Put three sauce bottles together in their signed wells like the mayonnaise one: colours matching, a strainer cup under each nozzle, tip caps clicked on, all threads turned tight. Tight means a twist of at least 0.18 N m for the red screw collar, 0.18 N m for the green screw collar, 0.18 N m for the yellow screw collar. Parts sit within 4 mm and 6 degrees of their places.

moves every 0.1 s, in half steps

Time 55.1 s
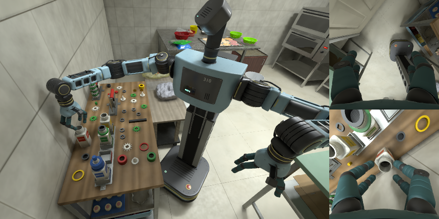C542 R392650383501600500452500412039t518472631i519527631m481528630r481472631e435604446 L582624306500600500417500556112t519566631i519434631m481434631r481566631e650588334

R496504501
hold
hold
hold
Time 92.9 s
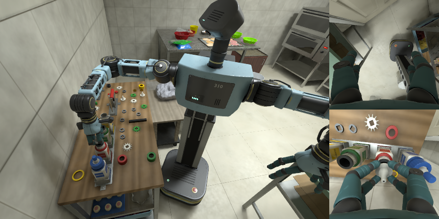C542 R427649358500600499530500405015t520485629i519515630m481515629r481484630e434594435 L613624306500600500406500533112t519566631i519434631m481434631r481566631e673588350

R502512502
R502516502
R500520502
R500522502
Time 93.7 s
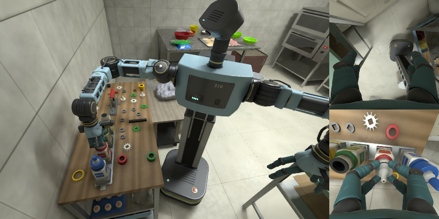C542 R427654358500600500530500405014t520485629i519515630m481515629r481484630e434595435 L613624306500600500406500533112t519566631i519434631m481434631r481566631e673588350

R502502502
hold
hold
Rt499505498i501490496m501491497r501510496
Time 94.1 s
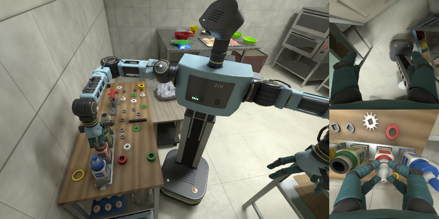C542 R427654358500600499530500405014t520485629i519515630m481515629r481484630e434595434 L613624306500600500406500533112t519566631i519434631m481434631r481566631e673588350

R500500502502498500500t500499500i500500501m500501500r500499500
Rt500498500i500502500m500502500r500498500
Rt500496500i500504500m500504500r500496500
Rt500489501i500511500m500511501r500489501
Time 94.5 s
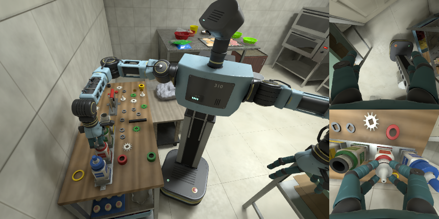C542 R427654358500600500531500405022t520481630i519519630m481519630r481481630e433595434 L613624306500600500406500533112t519566631i519434631m481434631r481566631e673588350

Rt499480501i500520501m500520501r500480501
Rt499484501m500517501r500483501
R502496502t499491500i500510500m500510500r500490500
R502488502498498500500t500498500
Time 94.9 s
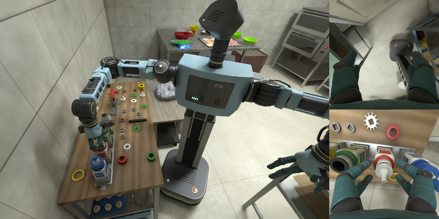C542 R427654358500600500531500405056t519464631i519536631m481535631r481464631e433595434 L613624306500600500406500533112t519566631i519434631m481434631r481566631e673588350

R502472502498494500500m500501500
R505446503500486500500
R509424503500480500500
R519416505500476500500
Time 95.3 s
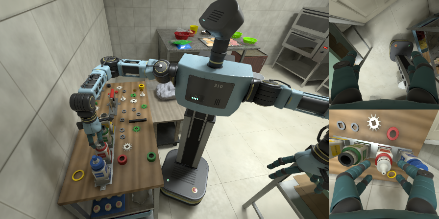C542 R428646358500600500538500407056t519464631i519536631m481536631r481464631e434594434 L613624306500600500406500533112t519566631i519434631m481434631r481566631e673588350

R534420506500474500500
R550444507500474500500
R565470509500474500500
R579506510500474500500
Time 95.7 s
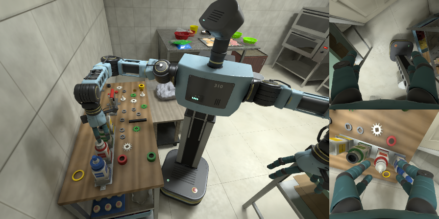C542 R434638359500600500549500413056t519464631i519536631m481536631r481464631e434593435 L613624306500600500406500533112t519566631i519434631m481434631r481566631e673588350

R590536512500474500500
R586568513502474500500
R575594511502474498500
R556614508500474498500
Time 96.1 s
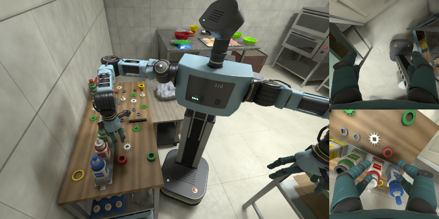C542 R449648360499600500563501422056t519464631i519536631m481536631r481464631e434594435 L613624306500600500406500533112t519566631i519434631m481434631r481566631e673588350

R540626507500474498500
R525628506500474498500
R515622505500474498500
R507606505498474500500
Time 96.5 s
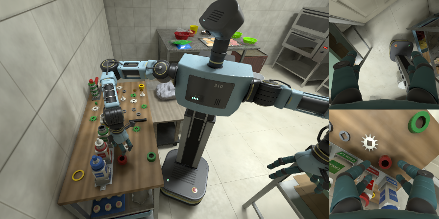C542 R453666360500600501572500431056t519464631i519536631m481536631r481464631e434598433 L613624306500600500406500533112t519566631i519434631m481434631r481566631e673588350

R503588504498474500500
R501562504498478500500e500514490
R502542502500482500500e500510488
R500522502
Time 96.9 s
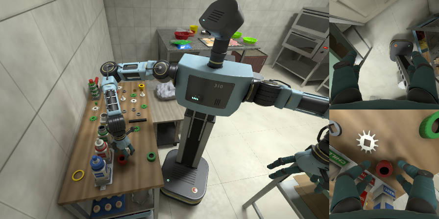C542 R453679361500600500581500441056t519464631i519536631m481536631r481464631e434602432 L613624306500600500406500533112t519566631i519434631m481434631r481566631e673588350

hold
hold
R500500502
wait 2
R500508502498500500500
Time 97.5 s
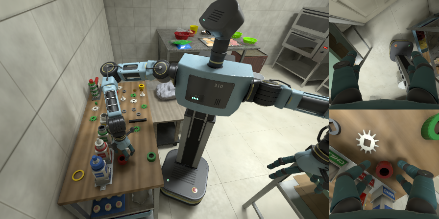C542 R453680361500600500582500442056t519464631i519536631m481536631r481464631e434602431 L613624306500600500406500533112t519566631i519434631m481434631r481566631e673588350

R500516500
R500530502
R500538502
R500538502
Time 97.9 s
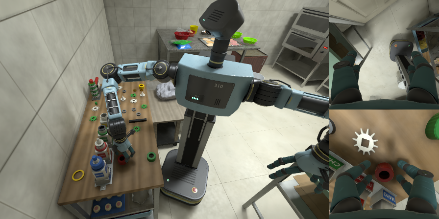C542 R453685361500600500582500442056t519464631i519536631m481536631r481464631e434603430 L613624306500600500406500533112t519566631i519434631m481434631r481566631e673588350

R500532502
R500520502
hold
hold
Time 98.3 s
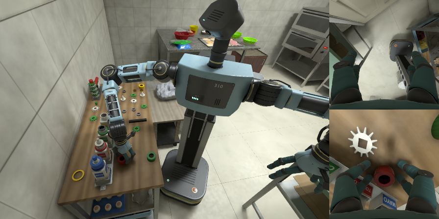C542 R453688361500600500582500442056t519464631i519536631m481536631r481464631e434605430 L613624306500600500406500533112t519566631i519434631m481434631r481566631e673588350

hold
R500500502
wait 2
R500500502500498500500t500512500i500488500m500488500r500512500
hold
Rt500512500i500488500m500488500r500512500
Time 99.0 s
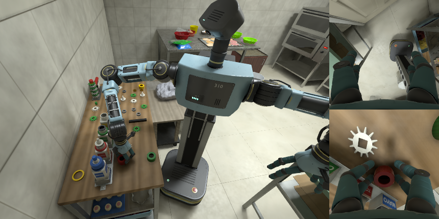C542 R453688361500600500582500443040t519472631i519529631m481531631r481469631e434605430 L613624306500600500406500533112t519566631i519434631m481434631r481566631e673588350

Rt500499500i500499500m500497500r500503500
Rt500500499i500497499m500492498r500508498
Rt500500499i500496499m500490498r500510498
Rr500511498
R500496502i500497499m500490498
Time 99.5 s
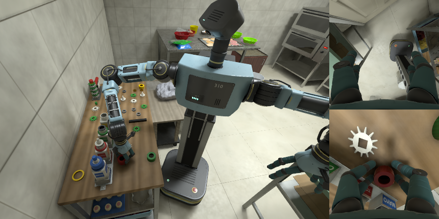C542 R453688361500600500582500443032t519475630i519523630m481531631r481469631e434605430 L613624306500600500406500533112t519566631i519434631m481434631r481566631e673588350

R500486502t500501500r500510498
R500470502500502500500
R500440502
R502412502
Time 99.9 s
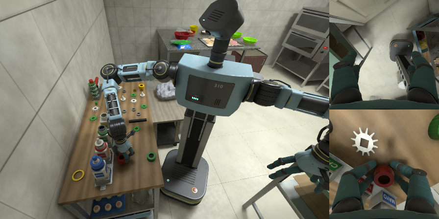C542 R453684361500600500582500442028t519476630i519521629m481531631r481469631e434603430 L613624306500600500406500533112t519566631i519434631m481434631r481566631e673588350

R500388502
R500380502
R500386502
R498400502500498500500
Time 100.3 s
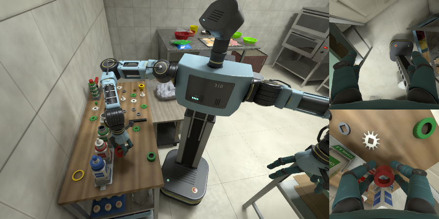C542 R453669361500600499582500442028t519476630i519521629m481531631r481469631e434597434 L613624306500600500406500533112t519566631i519434631m481434631r481566631e673588350

R498418502500486500500
R496430503502474500500
R494438501502464500500
R490442502502460500500
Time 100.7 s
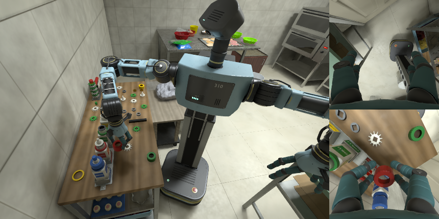C542 R452654361500600500587500451028t519476630i519521629m481531631r481469631e434595435 L613624306500600500406500533112t519566631i519434631m481434631r481566631e673588350

R486442503500458500500
R485444505500458500500
R480446504500458500500
R476448504500458500500
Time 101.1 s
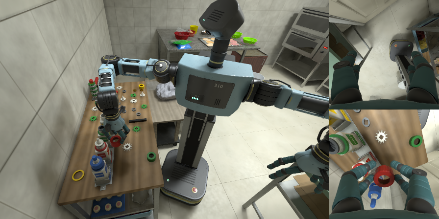C542 R450646361500600500595500470028t519476630i519521629m481531631r481469631e434593436 L613624306500600500406500533112t519566631i519434631m481434631r481566631e673588350

R472452503500458500500
R466456504500458500500
R460462503500458500500
R452468505500458502500
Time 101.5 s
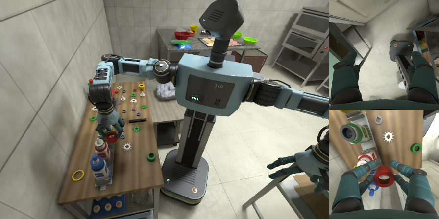C542 R445638361500600500600500496028t519476630i519521629m481531631r481469631e434592437 L613624306500600500406500533112t519566631i519434631m481434631r481566631e673588350

R448478505500458502500
R446486506500458502500
R446496506500458500500
R444504506500456500500
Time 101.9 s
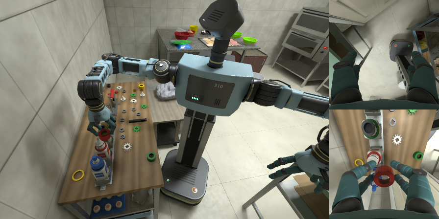C542 R437635362500600500599500516028t519476630i519521629m481531631r481469631e434591437 L613624306500600500406500533112t519566631i519434631m481434631r481566631e673588350

R446510506500456500500
R448514505498458502500
R456514504498458502500
R468512504498460502500
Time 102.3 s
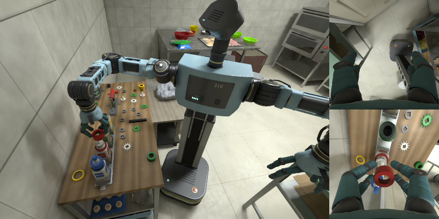C542 R428637362500600500592500539028t519476630i519521629m481531631r481469631e434591438 L613624306500600500406500533112t519566631i519434631m481434631r481566631e673588350

R480506504500470502500
hold
hold
R500500502
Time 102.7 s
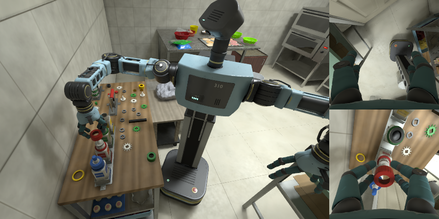C542 R425638362500600500585500553028t519476630i519521629m481531631r481469631e434591438 L613624306500600500406500533112t519566631i519434631m481434631r481566631e673588350

hold
hold
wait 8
R500508502
R500518502
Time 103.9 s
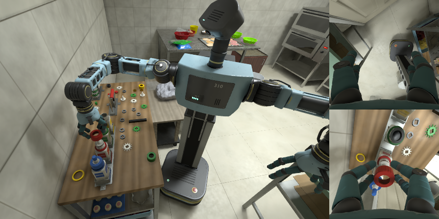C542 R425639362500600500584500554028t519476630i519521629m481531631r481469631e434591438 L613624306500600500406500533112t519566631i519434631m481434631r481566631e673588350

R500532502
R500542502
R500542502
R500538502
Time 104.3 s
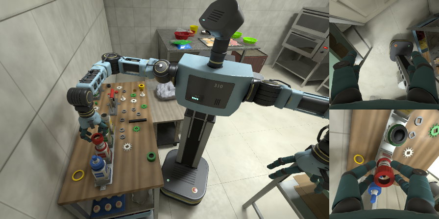C542 R425645362500600500584500554028t519476630i519521629m481531631r481469631e434591438 L613624306500600500406500533112t519566631i519434631m481434631r481566631e673588350

R502528502
R502524502
R502520502
R502518502
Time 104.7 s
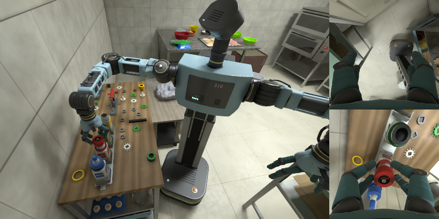C542 R425649362500600500584500554028t519476630i519521629m481531631r481469631e434592438 L613624306500600500406500533112t519566631i519434631m481434631r481566631e673588350

R500516502
R500514502
R500512502
R502510502
